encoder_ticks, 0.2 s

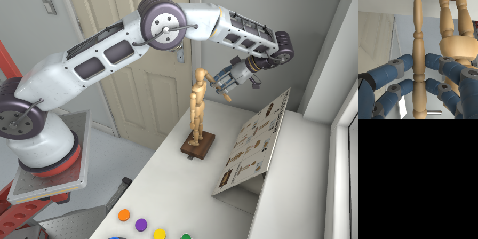R joints -2 63 54 28 102 123, 839 136 288, -58 45 -68, -58 -81 -4, 10, tips 18 -12 146, 18 14 146, -18 15 146, -18 -13 146. Torso joints 495. Base. Camera 557 -535 774, 13 73 -67, 97 -23 -7
2028,2763,2661,2371,3203,3443,10,18,-12,146,18,14,146,-18,15,146,-18,-13,146,495,0,0,2048

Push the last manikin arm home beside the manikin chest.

2030,2797,2616,2366,3220,3445,0,18,3,139,18,-6,136,-18,-6,137,-18,8,136,495,0,0,2048
